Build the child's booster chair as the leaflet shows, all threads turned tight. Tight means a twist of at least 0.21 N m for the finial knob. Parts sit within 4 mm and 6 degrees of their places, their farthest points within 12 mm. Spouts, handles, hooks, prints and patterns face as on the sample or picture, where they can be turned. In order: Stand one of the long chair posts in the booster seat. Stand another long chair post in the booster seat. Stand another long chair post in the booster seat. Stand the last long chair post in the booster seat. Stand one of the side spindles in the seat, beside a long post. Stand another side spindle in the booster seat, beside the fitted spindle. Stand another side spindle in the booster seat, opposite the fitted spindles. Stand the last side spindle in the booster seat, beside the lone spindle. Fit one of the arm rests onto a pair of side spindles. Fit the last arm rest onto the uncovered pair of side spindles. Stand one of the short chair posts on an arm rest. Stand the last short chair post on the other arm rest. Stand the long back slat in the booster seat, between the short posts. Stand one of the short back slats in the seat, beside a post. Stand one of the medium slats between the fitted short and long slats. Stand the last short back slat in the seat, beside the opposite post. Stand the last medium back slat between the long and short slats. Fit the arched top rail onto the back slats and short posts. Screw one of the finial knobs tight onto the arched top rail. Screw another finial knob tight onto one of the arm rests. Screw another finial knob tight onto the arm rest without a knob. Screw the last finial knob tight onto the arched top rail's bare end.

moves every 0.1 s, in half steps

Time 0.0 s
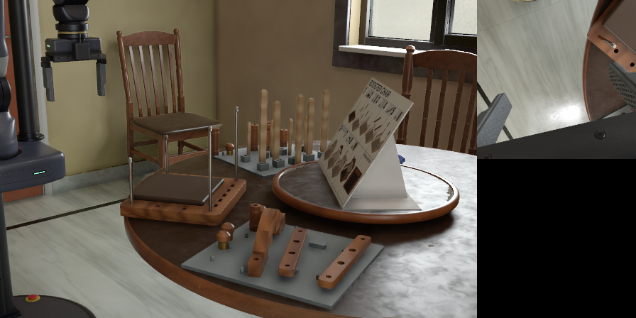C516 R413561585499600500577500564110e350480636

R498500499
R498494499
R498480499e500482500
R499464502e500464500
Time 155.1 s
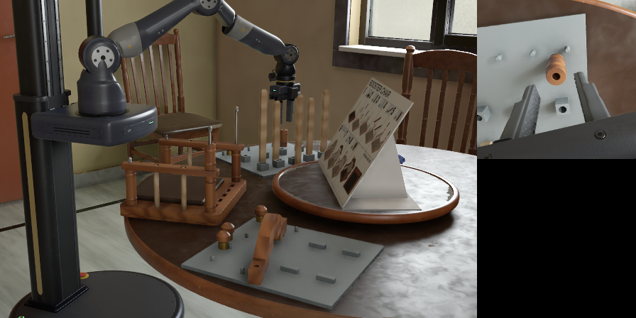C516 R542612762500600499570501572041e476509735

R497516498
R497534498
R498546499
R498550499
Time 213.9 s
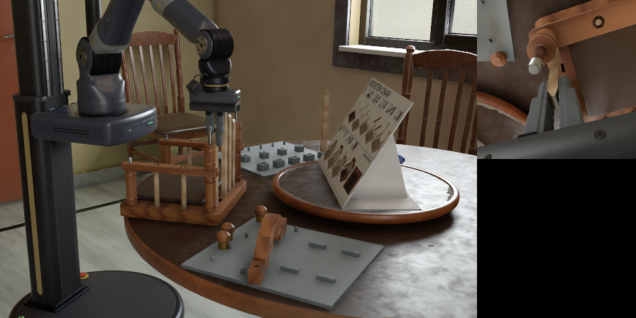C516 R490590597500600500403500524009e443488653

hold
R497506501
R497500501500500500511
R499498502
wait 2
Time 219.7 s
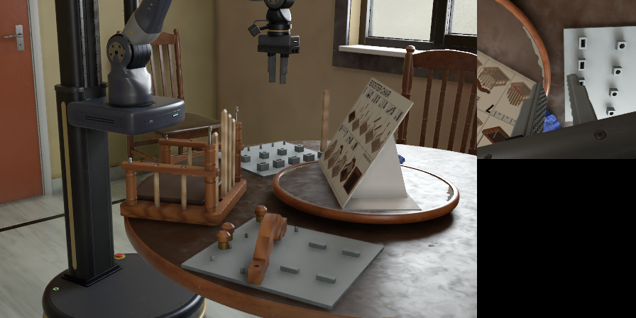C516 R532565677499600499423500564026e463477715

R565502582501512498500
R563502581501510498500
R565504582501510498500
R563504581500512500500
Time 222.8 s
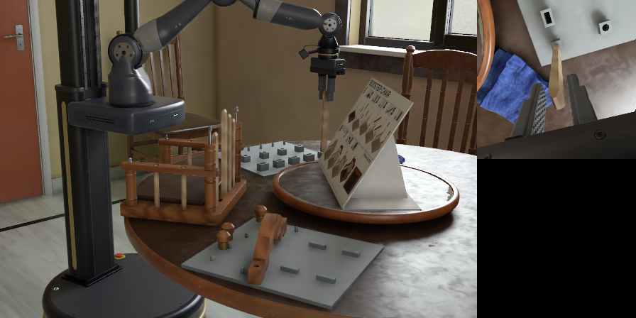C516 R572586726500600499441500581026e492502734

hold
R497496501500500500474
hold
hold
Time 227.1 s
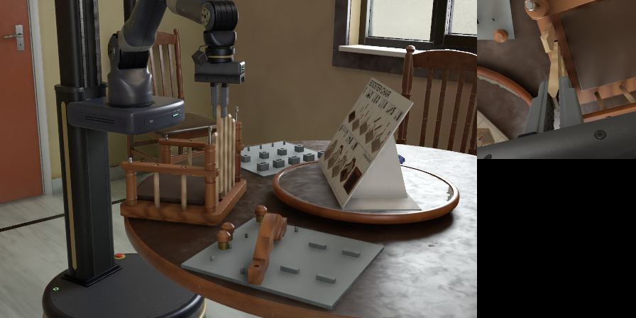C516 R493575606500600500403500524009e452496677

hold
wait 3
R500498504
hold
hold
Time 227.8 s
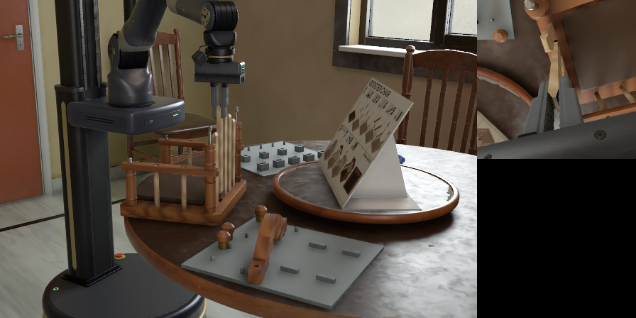C516 R493575607500600500403499525009e452496677

hold
R499510502
R499520502
R499522502
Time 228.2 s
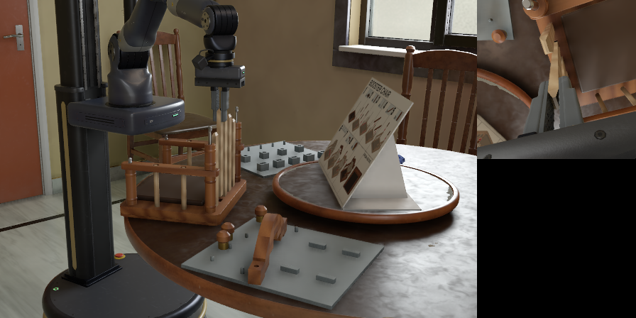C516 R493578607499600500403499525009e452497677

R499516502
R499514502
R499512502
hold
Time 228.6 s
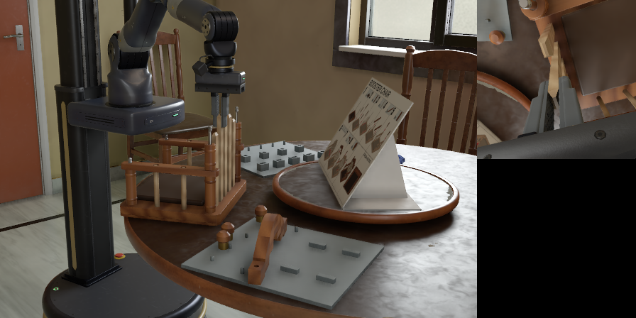C516 R493581607499600500403499525009e452498676

hold
hold
R499508502
R499516502
R499522502
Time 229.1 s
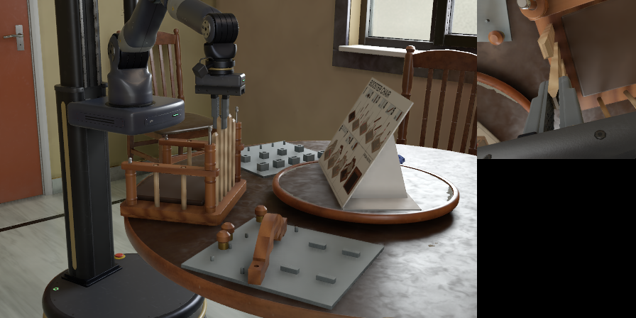C516 R493582607499600500403499525009e453498676

R499524502
R499524502
R499522502
R499516502
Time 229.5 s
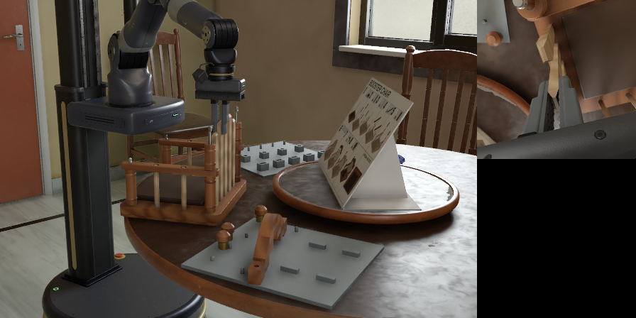C516 R493585607499600500403499525009e453499675

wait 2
R499506502
R499500502500500500511
R499498502
hold
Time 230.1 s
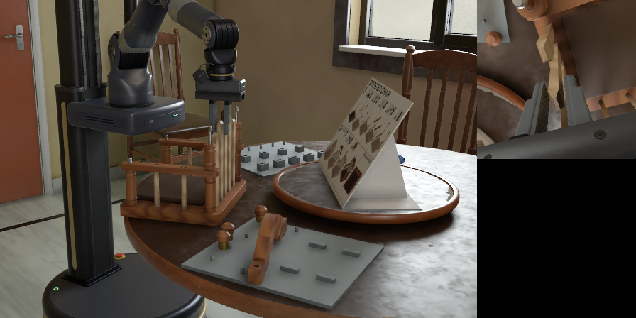C516 R493585607499600500403499525020e453499676

hold
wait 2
R499480502
R499460502
R499440502
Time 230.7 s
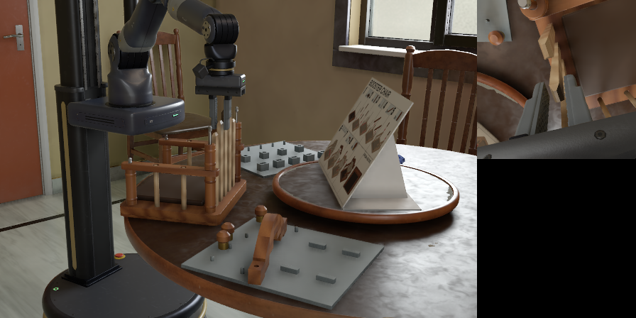C516 R493581607499600500403499525020e452498676

R496434502
R497442501
R499460502
R499480502
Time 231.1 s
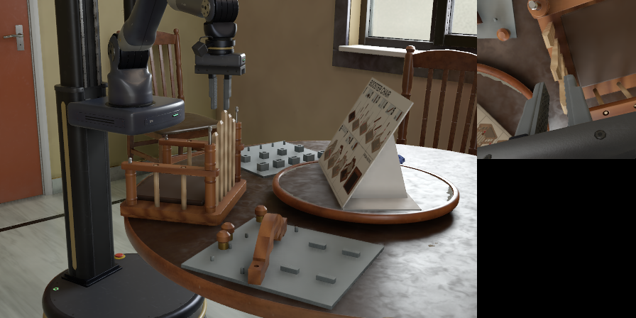C516 R493570607499600500403499525020e451495678

hold
hold
hold
B500497502
B500492505
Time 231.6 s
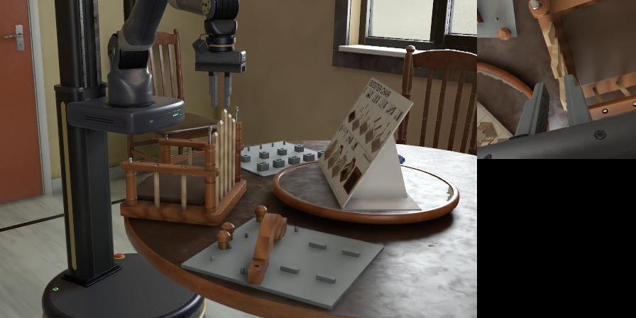C516 R493569607499600500403499524020e451495678

B500487508
B500482511
B500477515
B500472518
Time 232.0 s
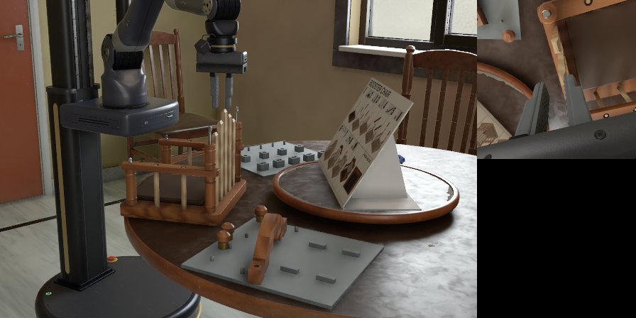C516 R494569603499600500402499520020e450495673

B499467521
B499462525
B500458528
B501454530
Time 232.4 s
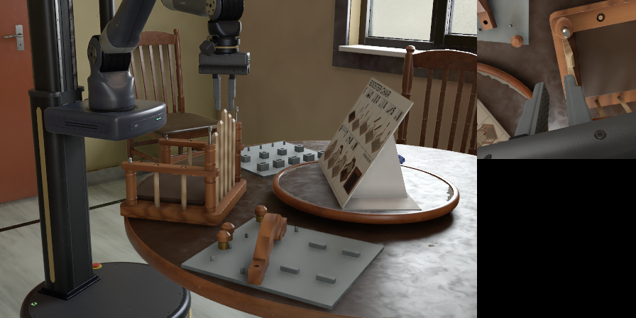C516 R496569596499600500401499513020e447495663

B501449532
B500445535
B500442537
B501439539
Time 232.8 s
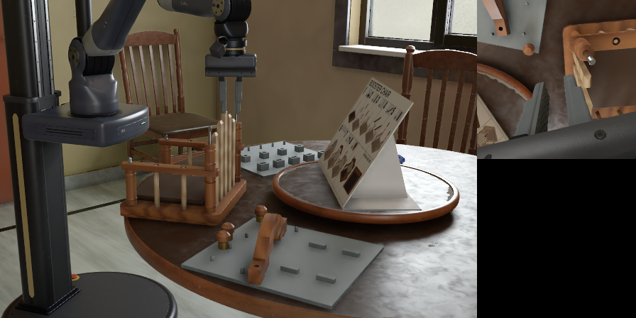C516 R500569586499600500400499502020e443495648

B501437541
B501434543
B501431545
B501430545
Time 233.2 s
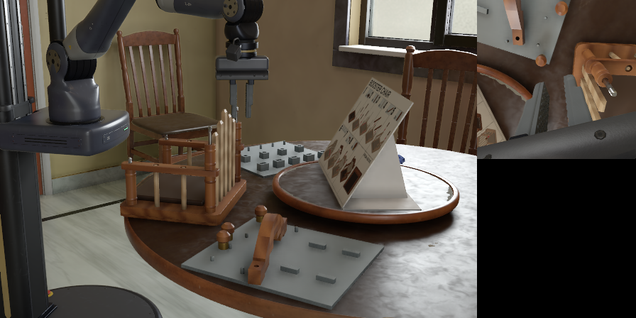C516 R506569575499600500401499489020e442495629

B501427547
B502427547
B502426548
B502425549
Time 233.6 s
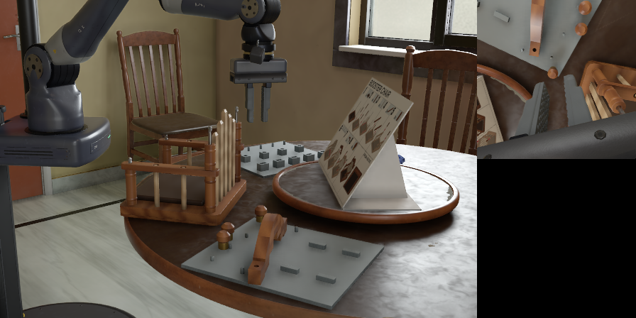C516 R515569564499600500403499474020e443495609

B501426548
B501427547
B501428547
B502428547
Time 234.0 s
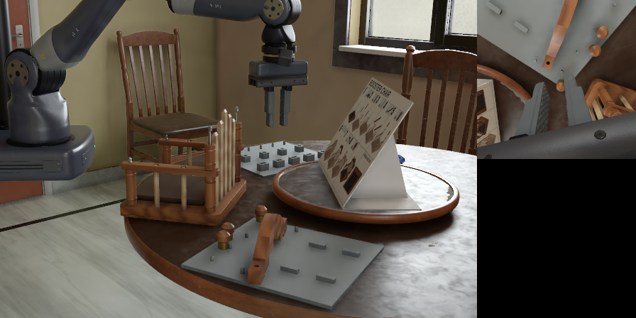C516 R525569554499600500408499461020e448495588

B501430545
B501431544
B501433543
B501436541
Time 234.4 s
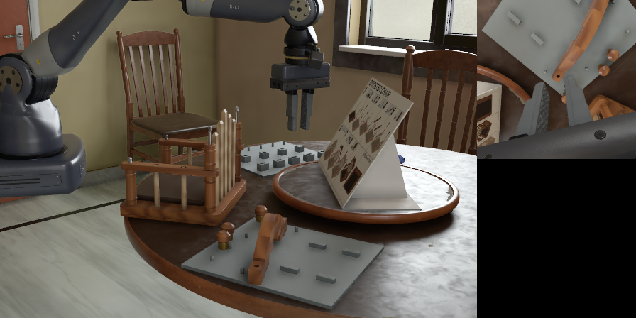C516 R535569546499600500414499449020e454495569

B501439540
B501443537
B500447534
B500450532
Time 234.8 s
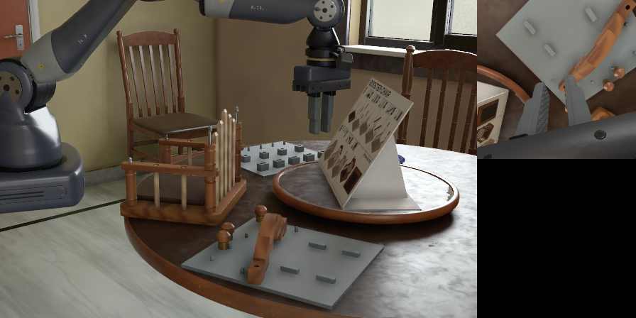C516 R545569540499600500420499440020e462495554

B500454530
B500458527
B500463524
B500468521
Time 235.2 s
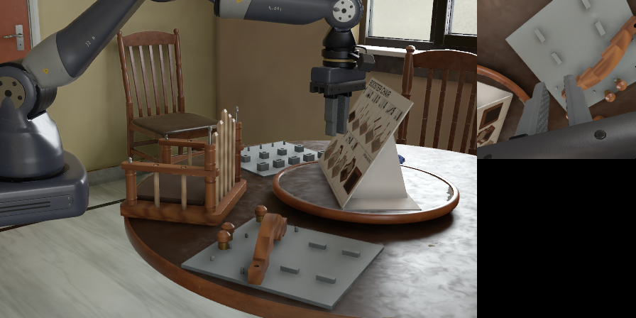C516 R552569537499600500425499433020e468495544

B500473518
B500477515
B500482511
B500488507
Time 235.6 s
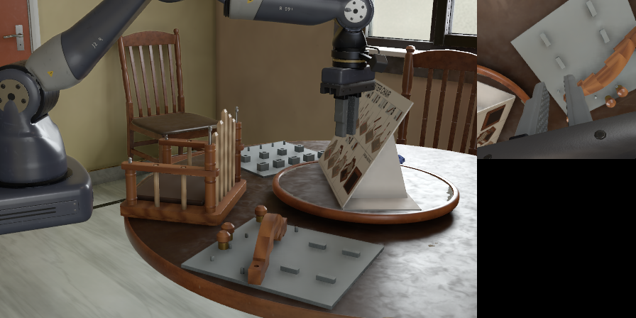C516 R556569536499600500428499430020e472495539

B500493504
hold
hold
hold
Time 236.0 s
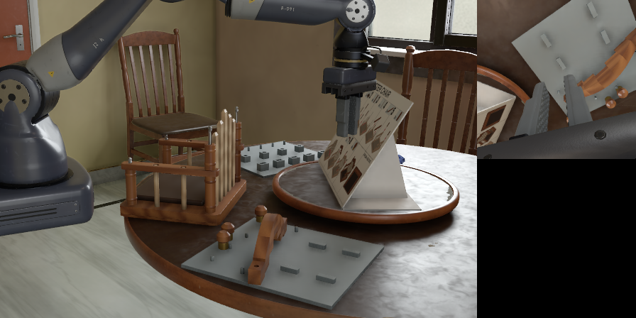C516 R556569536499600500429499430020e473495538

R493496500500504500520
R486494501500510500500
R476500501500518500500
R466508502500526500500
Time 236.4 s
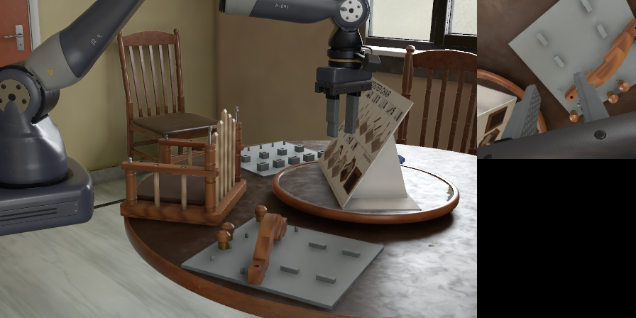C516 R553569536499600499422499438040e471492538

R458516503500532500500
R454522502500536500500
R453524504500536500500
R453524504500536500500
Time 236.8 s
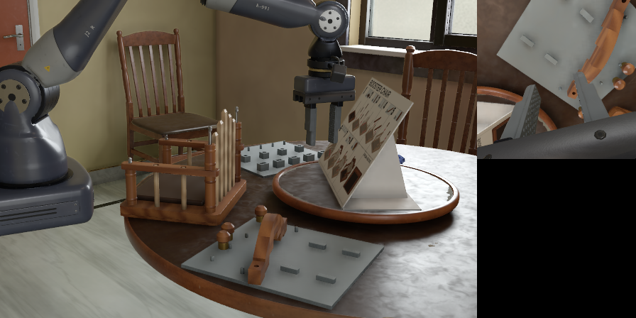C516 R543574537499600499408499461040e465486538

R453526504500538500500
R454526502500538500500
R454524502500536500500
R451526503500536500500
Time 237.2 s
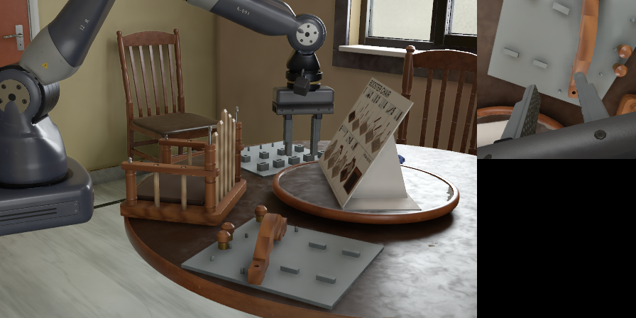C516 R533580538499600499401499488040e460481539

R453528504500536500500
R453534504500538500500
R454550502500536500500
R457566502500534500500
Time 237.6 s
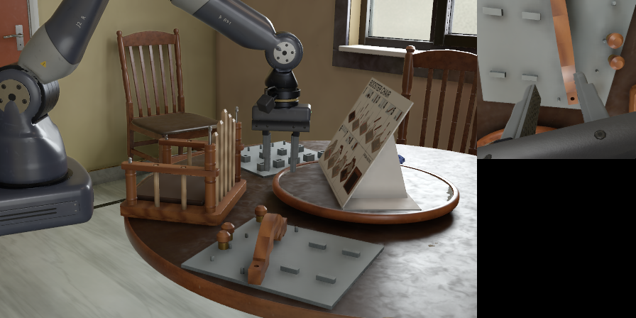C516 R523590538499600499401500516040e457478539

R468576502500524500500
R483574501500512500500
R493558500500506500500
R496536500
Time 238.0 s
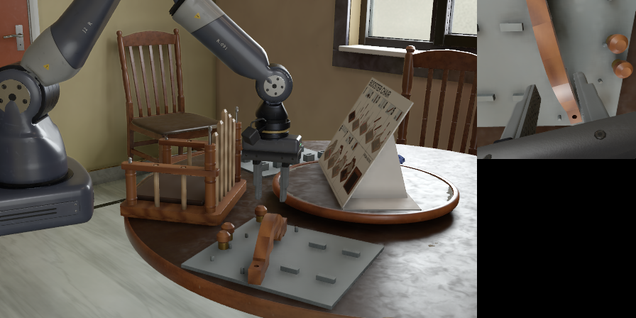C516 R520604539499600499403500525040e462483539

R498516499
hold
hold
hold
R498516499
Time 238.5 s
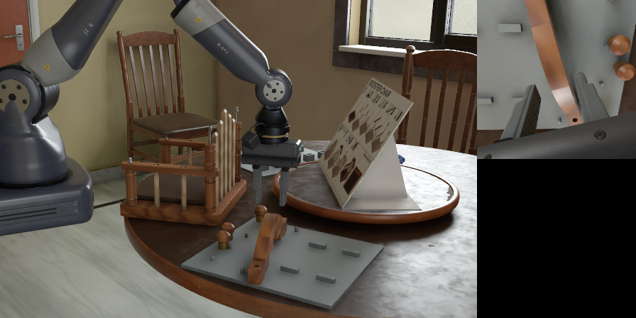C516 R520606539499600499403500525040e464484539

R498536499
R498550499
R498550499
R498544499
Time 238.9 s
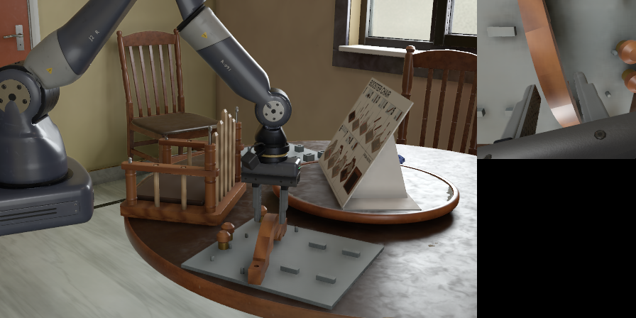C516 R520616539499600499403499525040e469489539

R498534499
R500518500
hold
R498498499
R498498499500500500460
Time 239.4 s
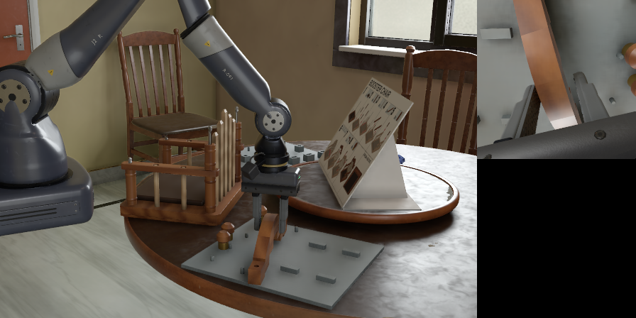C516 R520620539499600499403500525040e471492539

hold
hold
hold
hold
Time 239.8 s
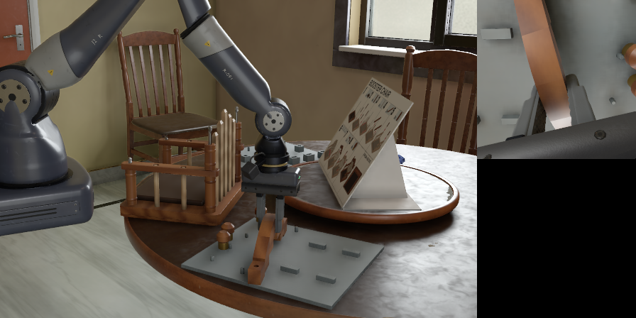C516 R520620539499600499403499525024e471492539

hold
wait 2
R498482499
R497462501
R498440503
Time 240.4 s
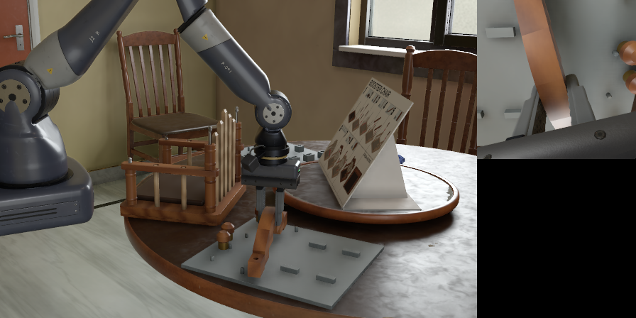C516 R520615539499600499403499525024e469490539

R496424510
R490412524
R483410543
R478416562
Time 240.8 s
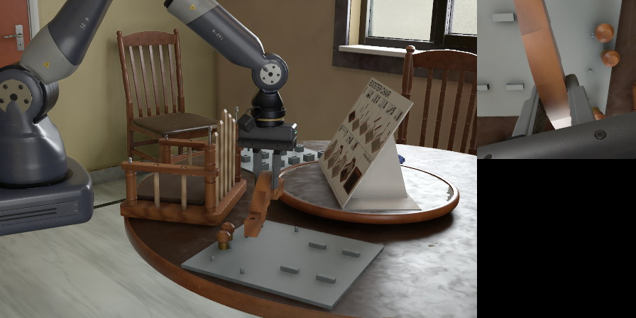C516 R517596546500600499403500525024e459480542

R474424573
R471432581
R472440584
R471442585
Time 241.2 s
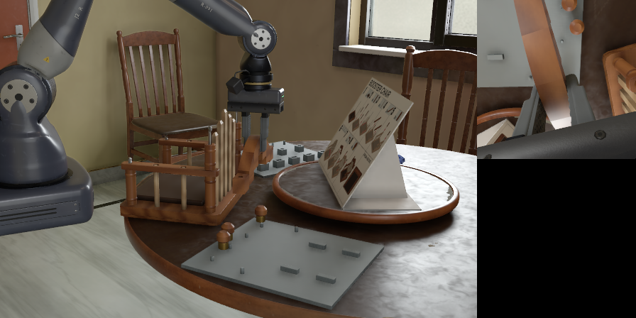C516 R512582564500600499403500525024e448472549

R471442585
R470442587
R471442585
R470440587
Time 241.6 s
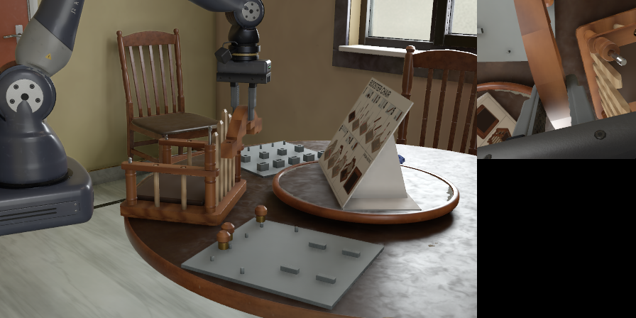C516 R505570583500600499403500525024e439469555

R471442585
R471444585500498500500
R471444585
R469448584
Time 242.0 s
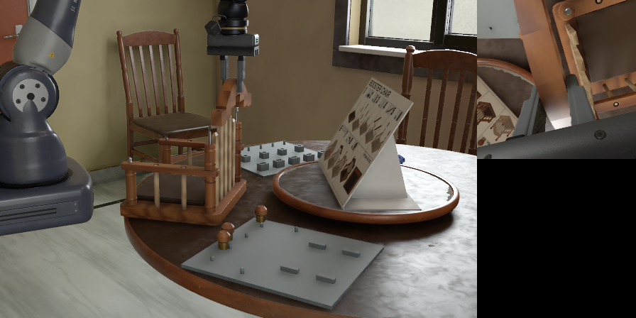C516 R499557602500600498403500524024e434467560

R471458581
R477480568
R482504548
R490518524
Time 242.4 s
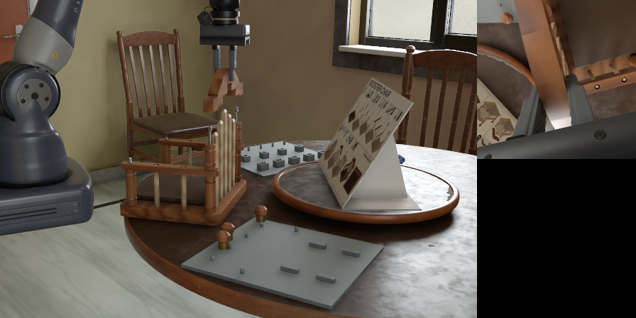C516 R495555615500600498403500524024e433468565

R496522510
R499514502
hold
hold
hold
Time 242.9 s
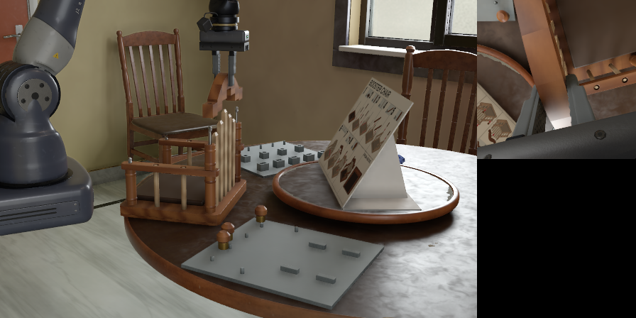C516 R494558616500600498403500524024e434469567

R499498497
hold
R500500496
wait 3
R499508497
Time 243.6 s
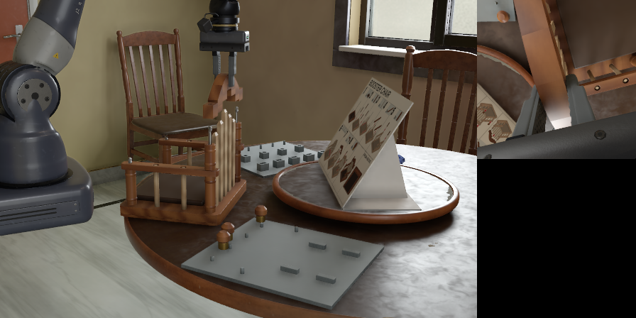C516 R495558616500600498403500524024e434469567

R499520494
R499522494
R499518497
R499514497
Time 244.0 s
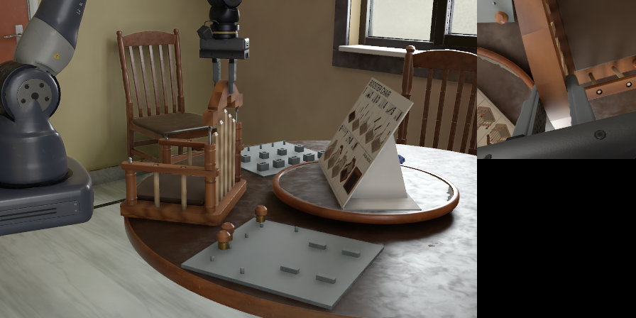C516 R495563615500600498403500524024e435470567

R499516497
R499518497
R499522497
R498522499
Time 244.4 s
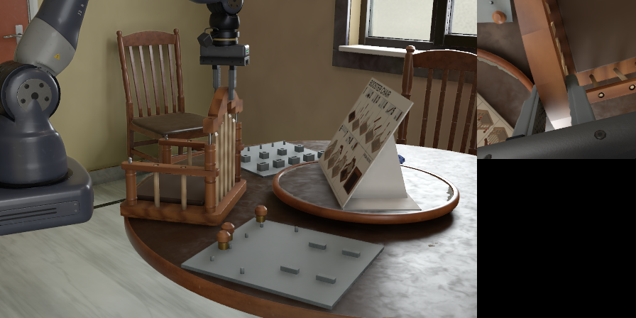C516 R495566615500600499403500524024e436471568

R498532499
R499542497
R499554497
R499560497
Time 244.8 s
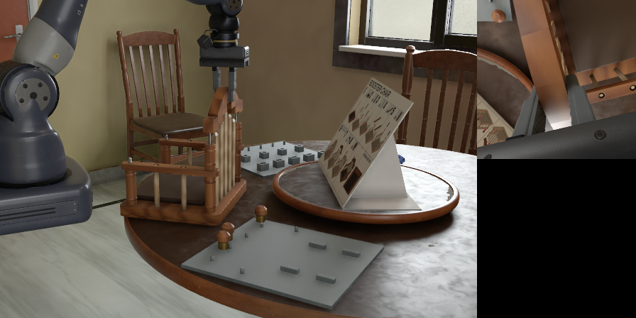C516 R495568615500600500403500524024e437471569

R499560497
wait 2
R498536496
hold
R498534496
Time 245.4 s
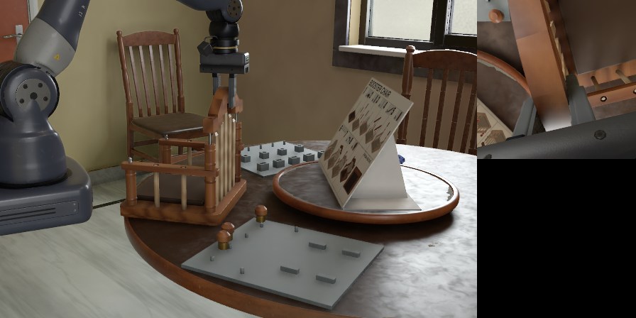C516 R495571615500600499403501524024e437472569

R498524496
R498512496
R498502496
R498494496
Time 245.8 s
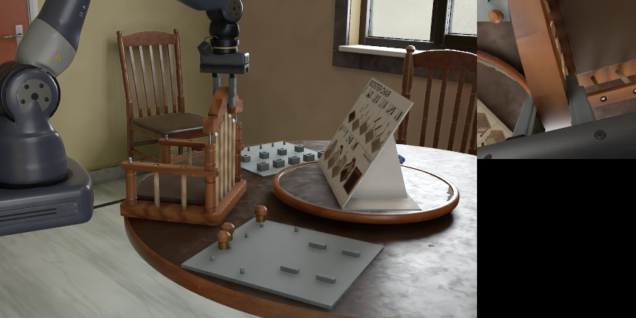C516 R495571615500600499403500524024e437472569

R498492496
hold
R499496497
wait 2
R499498497503500499500
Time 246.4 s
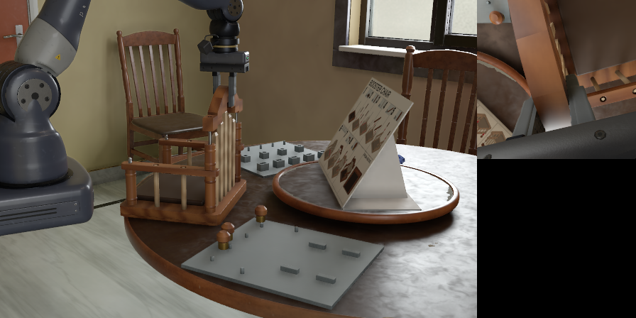C516 R495570615500600498403500524024e437472569

R498498499
R498502499
R498506499
R499508497
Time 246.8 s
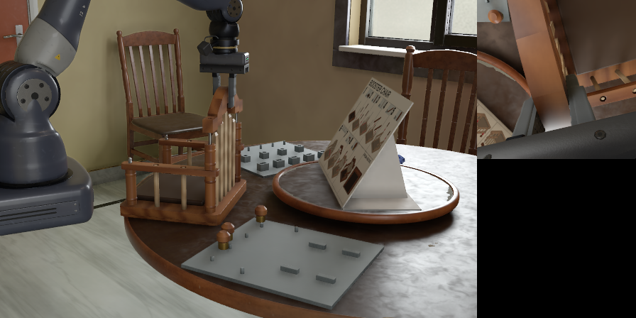C516 R495571615500600500403500524024e437472569

R499508497
hold
hold
hold
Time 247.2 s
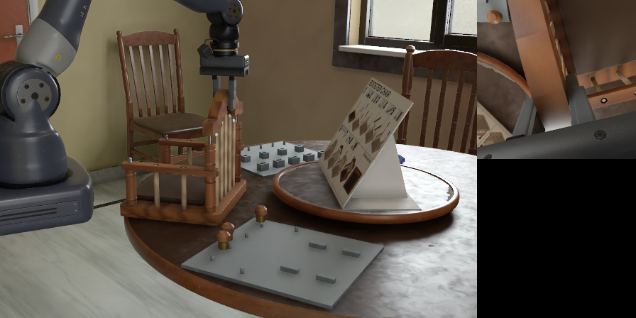C516 R495572615500600500403500524024e438472569

R498508499
R498518499
R499524497
R499524497
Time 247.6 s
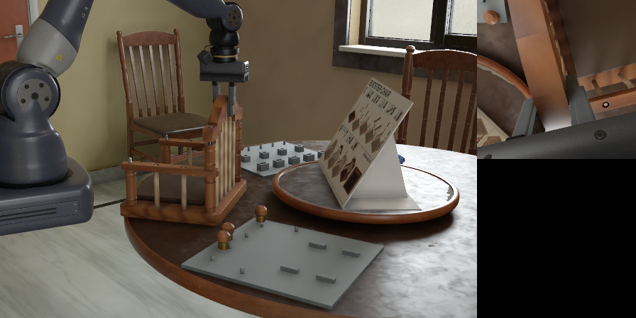C516 R495577615500600499403500524024e439473570

R501520498
R498518499
hold
R498510496
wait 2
R498504496
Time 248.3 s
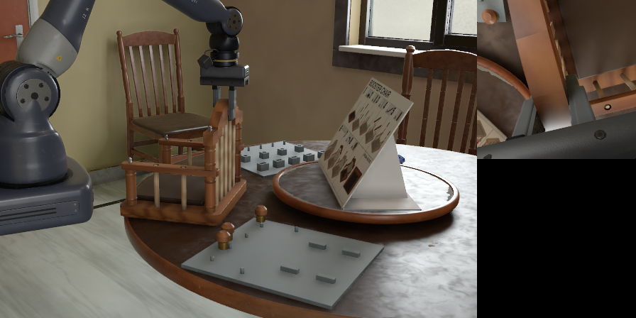C516 R495578616500600500403500524024e440474571

R498500496500500500510
R499498497
hold
hold
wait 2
